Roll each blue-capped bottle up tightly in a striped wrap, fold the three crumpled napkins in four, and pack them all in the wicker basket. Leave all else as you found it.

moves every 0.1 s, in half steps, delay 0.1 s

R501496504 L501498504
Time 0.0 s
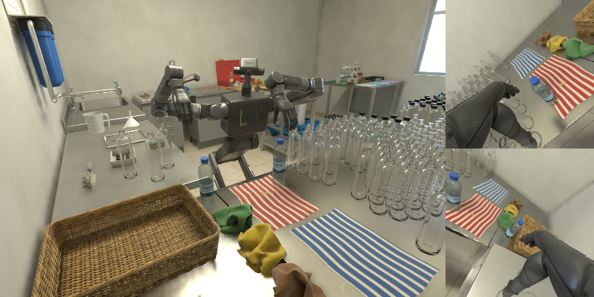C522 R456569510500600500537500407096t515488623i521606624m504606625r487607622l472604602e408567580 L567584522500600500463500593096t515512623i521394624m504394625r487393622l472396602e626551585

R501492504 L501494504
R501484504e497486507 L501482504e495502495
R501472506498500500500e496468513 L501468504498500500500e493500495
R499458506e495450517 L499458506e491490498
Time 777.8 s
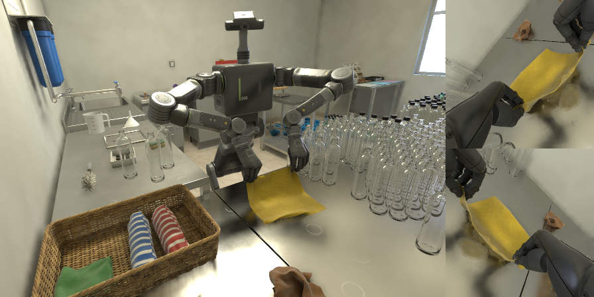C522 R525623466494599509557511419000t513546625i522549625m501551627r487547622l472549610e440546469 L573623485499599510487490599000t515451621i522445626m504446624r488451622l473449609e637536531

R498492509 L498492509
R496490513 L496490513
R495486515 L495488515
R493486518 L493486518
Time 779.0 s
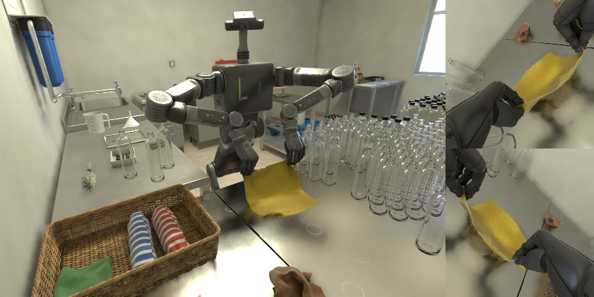C522 R523618472494599509557511419000t513546625i522549625m501551627r487547622l472549610e437545470 L571618491499599510487490599000t515451621i522445626m504446624r488451622l473449609e638534532

R500498502
hold
R500496502 L500496502
R500492502 L502494502
R502488500 L502488500
R504484497 L502484500e500484500
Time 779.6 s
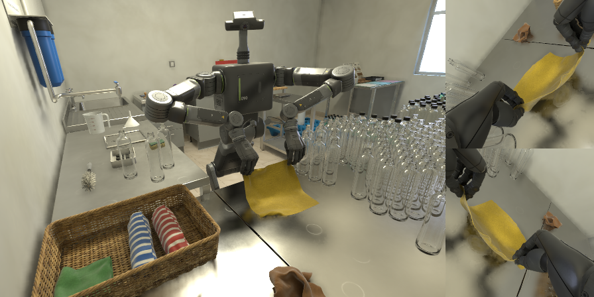C522 R523617472494599509557511419000t513546625i522549625m501551627r487547622l472549610e437544470 L571618491499599510487490599000t515451621i522445626m504446624r488451622l473449609e638534532

R504480497498500500500 L504480497e502480502
R504478497 L504478497e498480500
R502476498498500498500 L503476495
R503474495 L503474495498500498500
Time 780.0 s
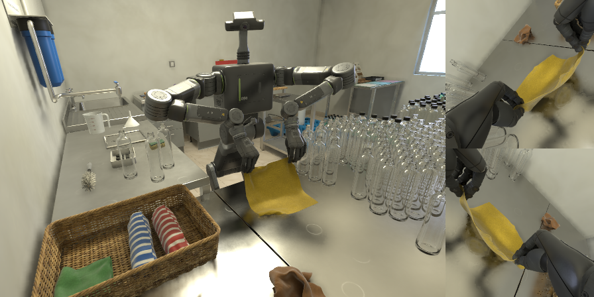C522 R523614471494600508557510419000t513546625i522549625m501551627r487547622l472549610e437543470 L571614490499599510487490599000t515451621i522445626m504446624r488451622l473449609e638531532

R504478497 L504480497
R504478497 L502480498
R502482498 L502482498
R502486498 L502484498
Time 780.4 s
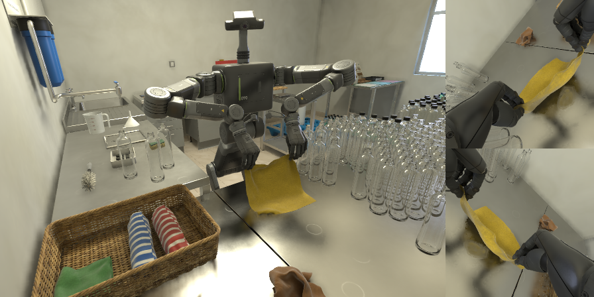C522 R524610470495600507558509419000t513546625i522549625m501551627r487547622l472549610e437541470 L572610489499600509487491599000t515451621i522445626m504446624r488451622l473449609e638528533

R502490500 L502490500
hold
hold
L501498504498500500500
hold
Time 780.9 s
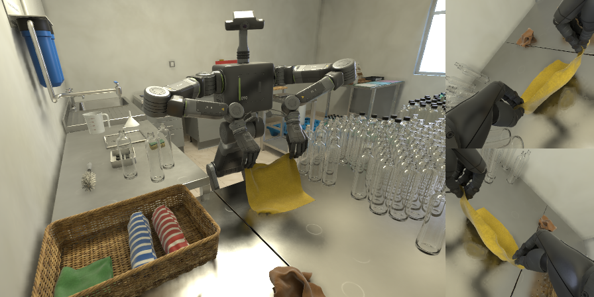C522 R524608470495600507557509419000t513546625i522549625m501551627r487547622l472549610e436540470 L572608488499600509487491599000t515451621i522445626m504446624r488451622l473449609e638527533

hold
hold
hold
R500504502 L502504502502500500500
R500512502 L502512502502500502500
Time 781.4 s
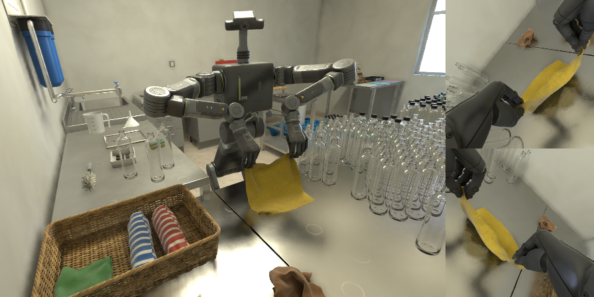C522 R524608470495600507557509419000t513546625i522549625m501551627r487547622l472549610e436540470 L572608488499600509487491599000t515451621i522445626m504446624r488451622l473449609e638527533

R502520502502500502500 L504520501504500501500
R504526499505500503500 L506526499504500501500
R505530497507500503500 L505532497506500501500
R507534494507502503500e516508491 L507536496507498503500e496516499
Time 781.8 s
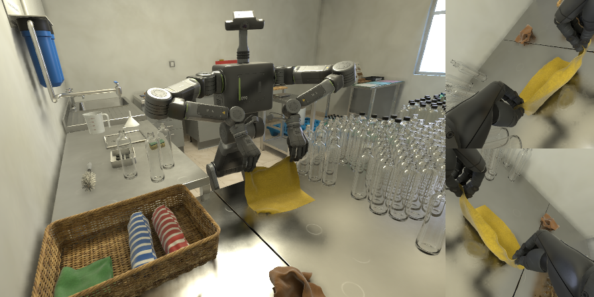C522 R524613469494599510557512419000t513546625i522549625m501551627r487547622l472549610e437541470 L573613488498599512487488598000t515451621i522445626m504446624r488451622l473449609e638529533

R507536493509502502500 L509536492507498505500
R508534488509502504500 L510534490509498504500
R511528482509502504500 L511528484509498504500
R511522475509504504500 L511522475509496504500
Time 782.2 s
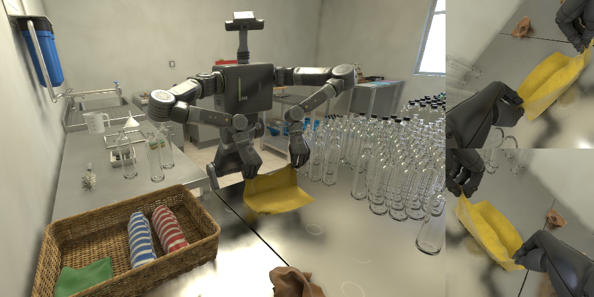C522 R526620467491598516556518419000t513546625i522549625m501551627r487547622l472549610e441543468 L574621486496598518486482597000t515451621i522445626m504446624r488451622l473449609e638533532

R512518469509504504500 L514518469509496504500
R514514467509504502500 L514514469509496504500
R514512467509504502500 L516512468509496504500
R514512469509504502500 L516512468507496503500e490500490
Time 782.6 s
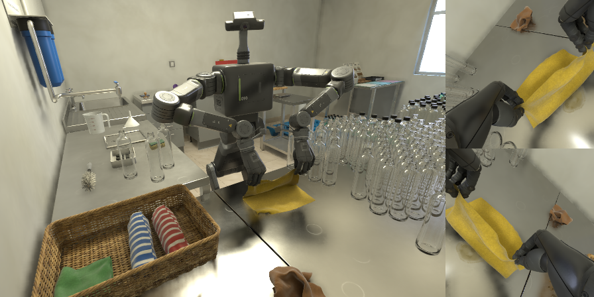C522 R528624461490597523553525419000t513546625i522549625m501551627r487547622l472549610e445544467 L576625480492597524484475595000t515451621i522445626m504446624r488451622l473449609e636535531

R512514469509504502500 L516514468507498503500
R512516469509502502500 L514518469507498505500
R511522471509502502500 L512522471509498504500
R511524473509502502500 L511524475507498505500
